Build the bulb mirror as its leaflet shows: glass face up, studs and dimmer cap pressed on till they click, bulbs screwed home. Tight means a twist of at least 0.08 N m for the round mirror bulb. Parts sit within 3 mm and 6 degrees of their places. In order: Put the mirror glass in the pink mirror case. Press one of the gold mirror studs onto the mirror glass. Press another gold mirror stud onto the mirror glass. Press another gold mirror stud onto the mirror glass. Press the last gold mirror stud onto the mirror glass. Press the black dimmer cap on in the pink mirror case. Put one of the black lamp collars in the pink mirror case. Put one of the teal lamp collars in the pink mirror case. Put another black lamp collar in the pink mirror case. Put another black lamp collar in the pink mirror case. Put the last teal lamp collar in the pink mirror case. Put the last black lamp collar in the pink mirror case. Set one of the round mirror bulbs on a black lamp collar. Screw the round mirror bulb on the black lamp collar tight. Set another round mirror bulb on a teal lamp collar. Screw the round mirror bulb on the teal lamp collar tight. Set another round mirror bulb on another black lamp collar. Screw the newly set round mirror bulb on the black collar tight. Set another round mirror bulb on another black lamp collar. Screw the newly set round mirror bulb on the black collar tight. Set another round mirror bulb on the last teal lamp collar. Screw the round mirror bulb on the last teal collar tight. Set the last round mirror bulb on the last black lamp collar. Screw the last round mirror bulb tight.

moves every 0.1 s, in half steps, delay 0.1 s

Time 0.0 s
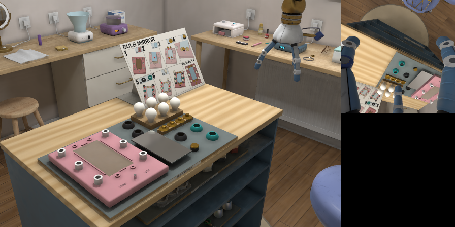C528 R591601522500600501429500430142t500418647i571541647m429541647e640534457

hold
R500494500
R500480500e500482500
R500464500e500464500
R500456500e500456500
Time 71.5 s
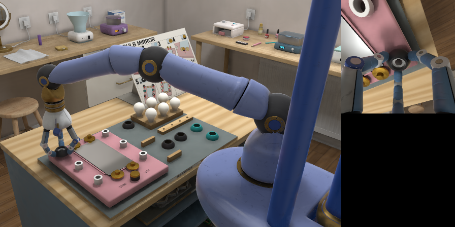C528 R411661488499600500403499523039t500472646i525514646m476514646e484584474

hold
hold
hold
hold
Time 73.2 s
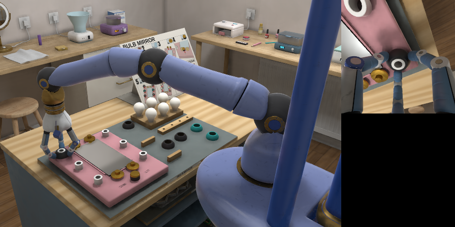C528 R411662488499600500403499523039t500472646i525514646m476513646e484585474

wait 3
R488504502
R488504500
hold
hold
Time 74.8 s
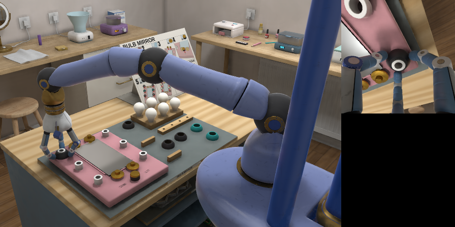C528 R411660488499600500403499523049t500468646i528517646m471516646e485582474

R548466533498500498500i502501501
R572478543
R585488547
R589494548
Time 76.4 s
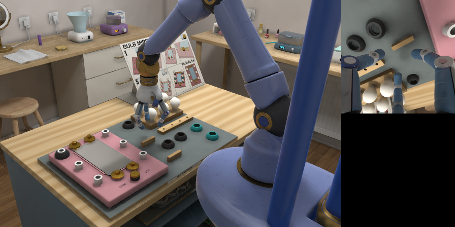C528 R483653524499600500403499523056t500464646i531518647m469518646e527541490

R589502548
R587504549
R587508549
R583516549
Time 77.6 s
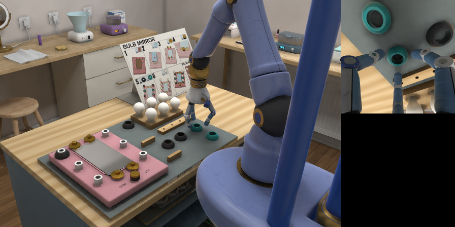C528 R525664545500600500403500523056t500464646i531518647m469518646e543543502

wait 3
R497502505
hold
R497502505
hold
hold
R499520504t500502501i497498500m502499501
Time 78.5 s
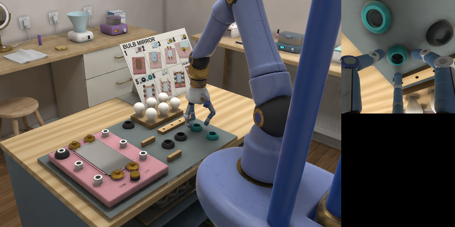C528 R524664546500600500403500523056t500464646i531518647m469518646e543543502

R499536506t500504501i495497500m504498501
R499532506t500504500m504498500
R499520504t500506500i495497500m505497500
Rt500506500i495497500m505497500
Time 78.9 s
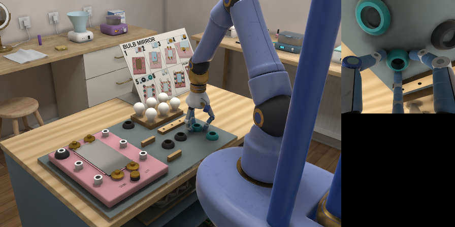C528 R525669546500600500403500523047t500468647i527516647m472516647e542546505

R498508502
Ri495497500m505498500
Rt500504498i494497498m506497498
Rt500511496i486492494m514492494
Rt500517493i479487489m521488490
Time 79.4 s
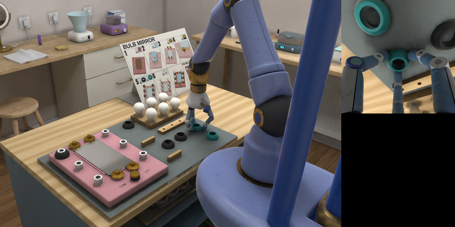C528 R524669546500600500403500523041t500472647i525514647m475514647e542546505

R499502504t500518492i477487488m522488489
R499492504t500517493i478487489
R496476503m521489490
R491460497
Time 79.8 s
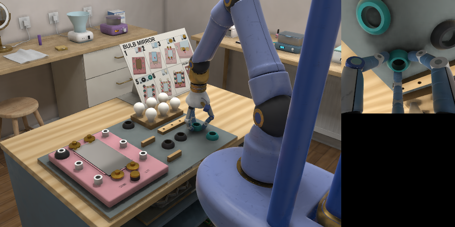C528 R524667546500600500403500523039t500473646i524514646m475514646e543544504

R475446486
R457440475
R438450457
R422466446
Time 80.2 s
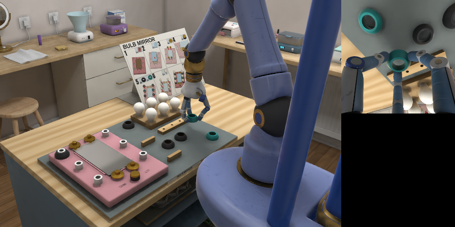C528 R518655541500600501403500523039t500473646i524514646m475514646e543539497

R415480441
R415490441
R415498439
R413502437
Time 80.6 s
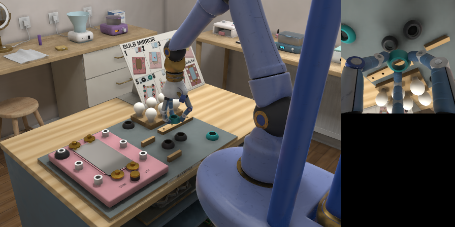C528 R500651527500600501403500523039t500473646i524514646m475514646e537536489

R413502437
R413502439
R413502437
R411502438i478486489m522490490
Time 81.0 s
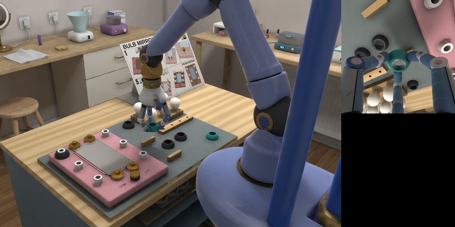C528 R479651510501600500403500523039t500473646i524514646m475514646e526537483

R413502437
R413502437
R413502437
R411502438
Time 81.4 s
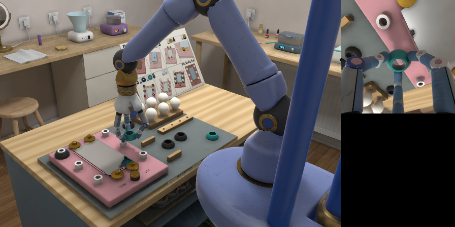C528 R463651497501600500403501523039t500473646i524514646m476514646e518540479

R411504438
R411504438
R413504437
R417506441
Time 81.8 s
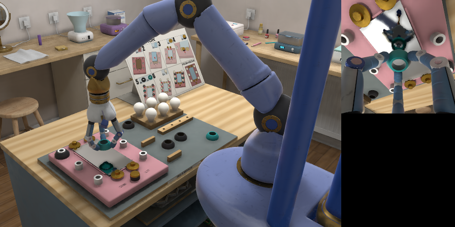C528 R442651481501600500403501523039t500473646i524514646m476514646e505548473

R429510449
R441512459
R457516473
R473520484
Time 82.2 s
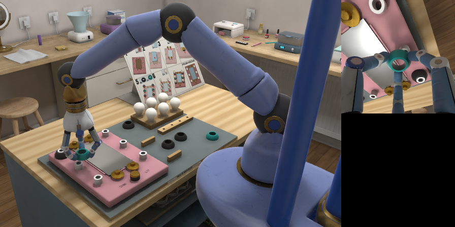C528 R431653472501600500403501523039t500473646i524514646m476514646e498554469

R485514494
hold
hold
hold
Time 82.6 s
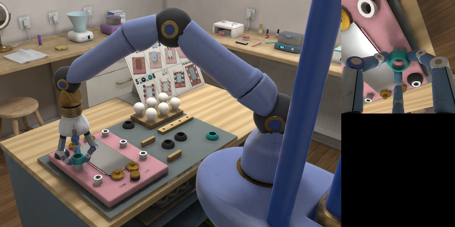C528 R429655471500600500403500523039t500473646i524514646m476514646e496557468

hold
hold
R494504501
R494504499
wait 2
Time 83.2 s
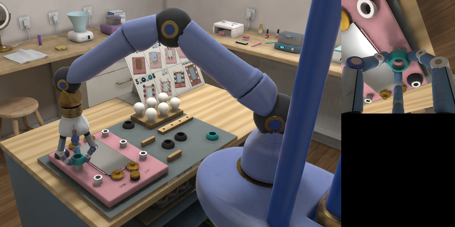C528 R429655470500600500403500523039t500473646i524514646m476514646e496557468

hold
R494504503
R494508503
R496512503
R496514501
R494512501
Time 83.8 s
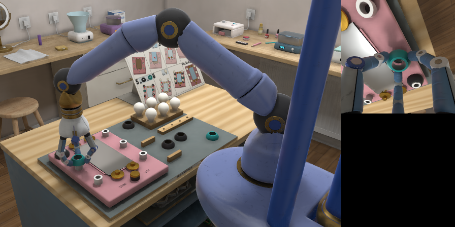C528 R429656471500600500403500523039t500473646i524514646m476514646e495558468

R494512501
R494512503
R494512503
R494512501
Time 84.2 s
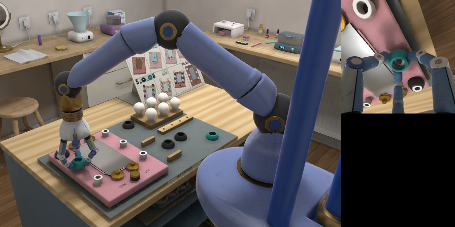C528 R429659471500600500403500523039t500473646i524514646m476514646e494559469

R496512501
R496512501
R494512503
R494510501
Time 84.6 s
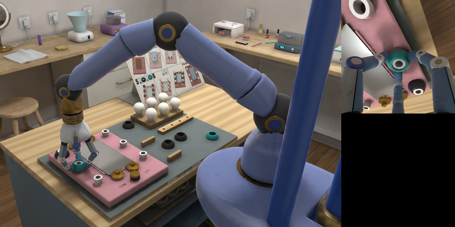C528 R429661470500600500403500523039t500473646i524514646m476514646e494560469

R494508501
hold
hold
hold
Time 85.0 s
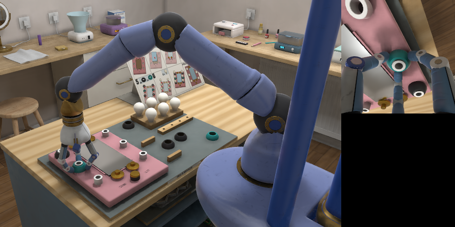C528 R429662470500600500403500523040t500473646i525514646m475514646e494560469

Rt500509497i487492495m512494496
R494504503t500501500i499499500m501499500
Rt500499500i501500500m499500500
Rt500499500i501501500m499501500
R494506501t500499500i501501500m499501500
R494502501t500498500i502501500m498502500
R494484501t500494499i506504500m494504500
R499464504t500493500
R521456519t500495500m497502500
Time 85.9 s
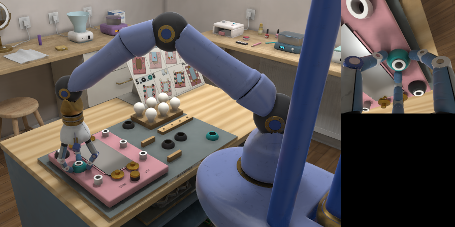C528 R429661470500600500403500523048t500469646i528516647m472516646e494559469

R546462535i501501500
R567474548
R578486556
R583494559
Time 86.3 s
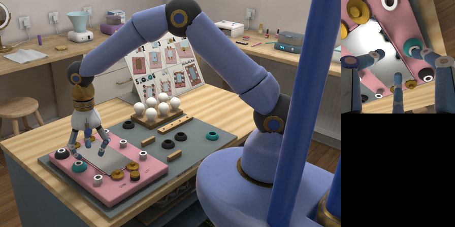C528 R441652479499600500403499523056t500464646i532518646m469518646e506547472

R585498559
R585500559
R585500559
R583502559
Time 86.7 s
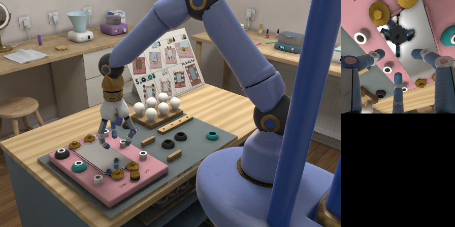C528 R461651492499600500403499523056t500464646i531518646m469518646e518539477

R583502559
R583506559
R583510559
R580518556
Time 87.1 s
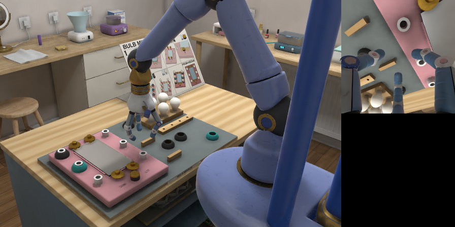C528 R480652504499600500403499523056t500464646i531518646m469518646e528535480

R571528551
R555538542
R537544530
R519542517
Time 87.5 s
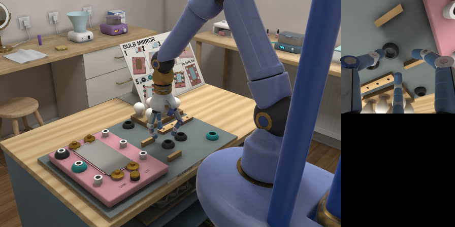C528 R495658514500600500403500523056t500464646i531518646m469518646e531537486

R505534507
R498520502
R496508503
hold
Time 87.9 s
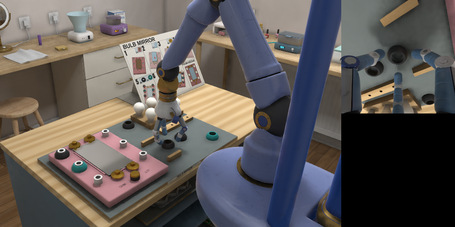C528 R497664515500600500403500523056t500464646i531518646m469518646e529539489

hold
R497520505t500502500i498499500m502499500
R499536504t500505500i496498500m504498500
R499532504
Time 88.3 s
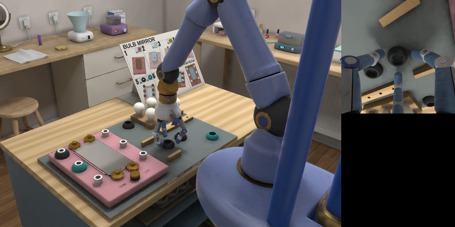C528 R497667515500600500403500523054t500465646i531518646m470518646e528540489

R496520503t500505500i496498500m503498500
Rt500504500i496497500m503498500
Rt500504500
Rt500504500i496498500m504498500
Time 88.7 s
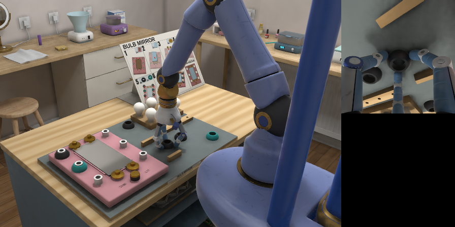C528 R497669515500600500403500523044t500471646i527515646m473515646e527542491

Rt500505500i496498500
Rt500501500i499500500m500501500
Rt500506497i491495497m508495497
R498502502t500512495i483490493m516490493
R498494502t500517493i477487490m522487490
R496476503i479487490
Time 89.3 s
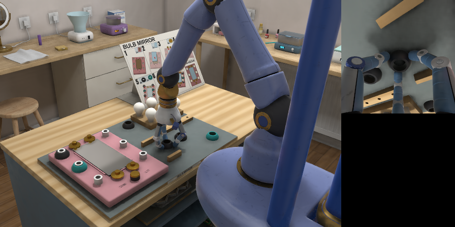C528 R497669515500600500403500523040t500474646i525515646m475514646e527542491

R491460497m521490491
R481450485
R469444471
R453450451
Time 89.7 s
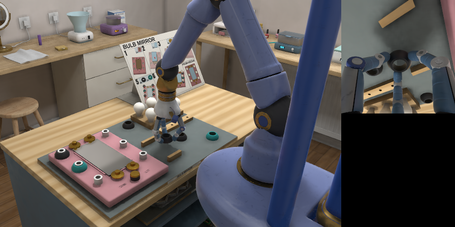C528 R495659513500600500403500523039t500474646i525514646m475513646e530536484

R443462436
R438478429
R433488426
R433496424
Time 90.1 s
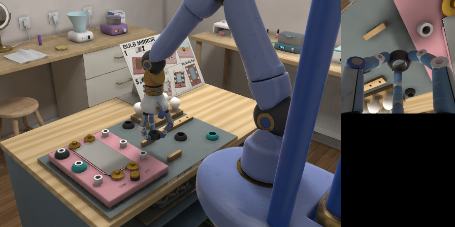C528 R483652498500600500403500523039t500474646i525514646m475513646e527533475

R433500424
R433502426
R431502424
R433502424
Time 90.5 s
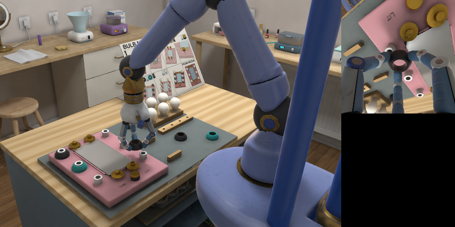C528 R469651480500600500403500523039t500474646i525514646m475513646e520536470

R433504424
R435506427
R440506431
R448508442
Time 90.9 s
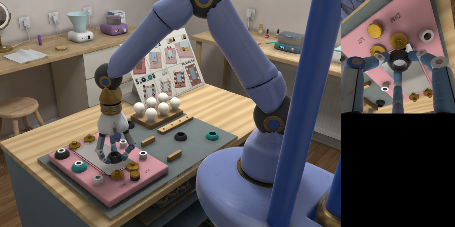C528 R457651465501600500403501523039t500474646i525514646m475513646e513539465

R456512453
R469516469
R481518483m521491491
R489514494
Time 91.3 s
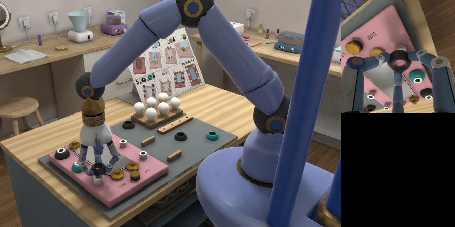C528 R447654454500600500403500523039t500474646i525514646m475513646e506544461

R494506499500500500500
hold
hold
R496504503
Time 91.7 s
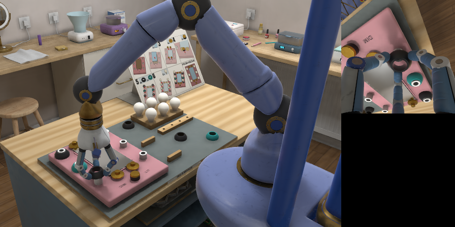C528 R447655453500600500403500523039t500474646i525514646m476514646e505544461

R498508500
R500510500
R502512500
R500512500
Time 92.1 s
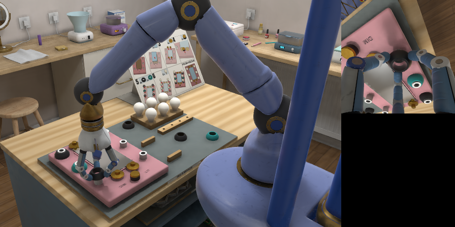C528 R448657453500600500403500523039t500474646i525514646m476514646e505545461

R498512500
R496512501
R496512503
R496512503
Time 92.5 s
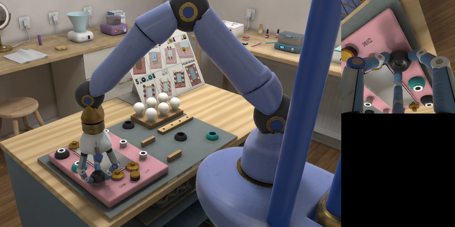C528 R448659453500600500403500523039t500474646i525514646m476514646e504545461

R496512501
R496512501
R496512501
R496512501
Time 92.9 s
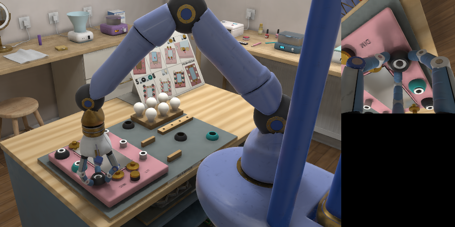C528 R448661453500600500403500523039t500474646i525514646m476514646e503546461

R496510501
R496508503
hold
hold
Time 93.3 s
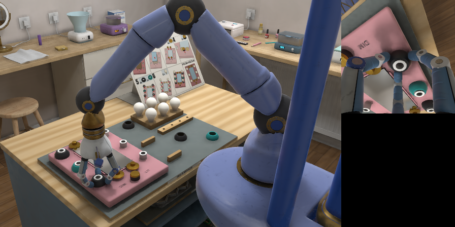C528 R448662453500600500403500523039t500474646i525514646m476514646e502547461

R496504501t500513495i481490492m517492493
Rt500506498i492495497m508497497
Rt500499500i501500500m500500501
Rt500499500i501500500m499501500
Rt500498500i501501500m499501500
R496502501t500498500i501501500m498501500
R496484501t500495500i504502500m496502500
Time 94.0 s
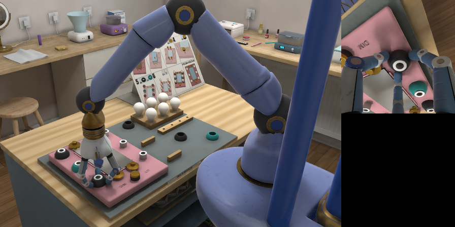C528 R448662453500600500403500523044t500472646i527515646m474515646e502547461

R497464507t500493500i506504500m494503500
R500460536i503503500m496503500
R503468568500502500500i501501500m498501500
R505482592
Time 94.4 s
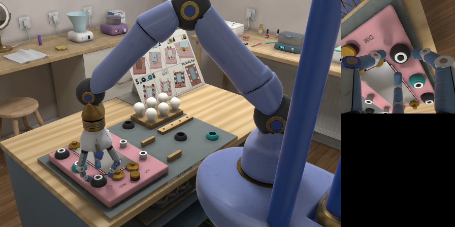C528 R448656456500600500403500523055t500466646i532518646m469517646e506544462

R507492602500502498500
R507498606500504498500
R508500608500504500500
R508502608500504500500
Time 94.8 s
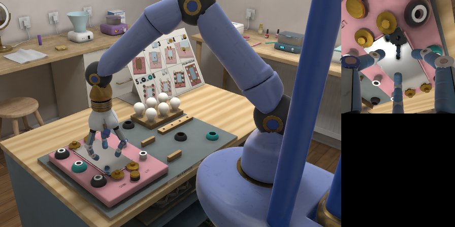C528 R451653481500600499403500526056t500465646i531518646m469518646e510544474

R508504608500504500500
R506502609502504500500
R506502609502506500500
R506502609
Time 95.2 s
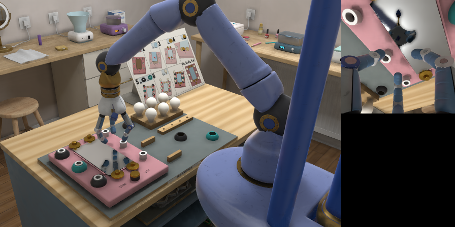C528 R453653504500600500404500529056t500465646i531518646m469518646e510549484

R506504609500504500500
R506506609500504500500
R506508609502504502500
R505514607502504502500
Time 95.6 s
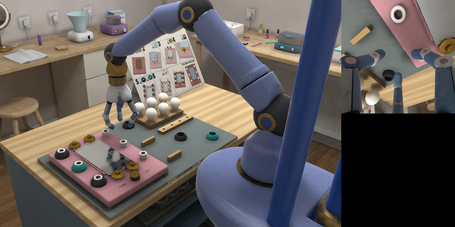C528 R455653525501600499405501531056t500465646i531518646m469518646e511555493

R504522601
R499534583500502500500
R498540563
R496540539502502502500
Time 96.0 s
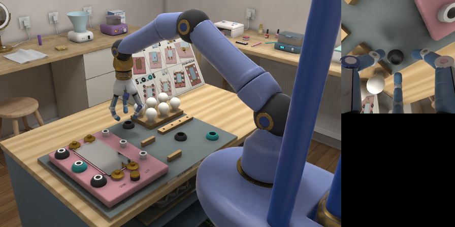C528 R458658547501600499406501534056t500465646i531518646m469518646e510569504

R493536519
R493522509
hold
hold
